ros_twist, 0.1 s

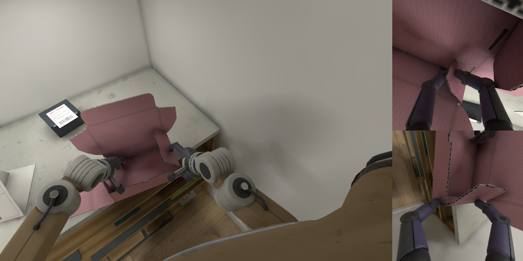R 394 -123 79, 63 21 -75, 76 3 64, 68, tips 0 -43 146, 0 42 147. L 494 66 31, 49 -16 -86, -23 92 -31, 0, tips 0 0 141, 0 -11 148. Base. Head -27 52. Camera 80 -35 655, 55 -28 -79, -46 -89 0

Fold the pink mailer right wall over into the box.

right_twist: {linear: {x: 0.000, y: 0.000, z: 0.000}, angular: {x: 0.00, y: 0.00, z: 0.00}}
right_gripper: {position: 0.053}
right_thumb: {thumb_x: 0.000, thumb_y: 0.000, thumb_z: 0.000}
right_index: {index_x: 0.000, index_y: 0.000, index_z: 0.000}
left_twist: {linear: {x: -0.001, y: 0.001, z: -0.004}, angular: {x: 0.00, y: 0.00, z: 0.00}}
left_gripper: {position: 0.000}
left_thumb: {thumb_x: 0.000, thumb_y: 0.000, thumb_z: 0.000}
left_index: {index_x: 0.000, index_y: 0.000, index_z: 0.000}
cmd_vel: {linear: {x: 0.000, y: 0.000}, angular: {z: 0.00}}
head: {pan: 0.00, tilt: 0.00}
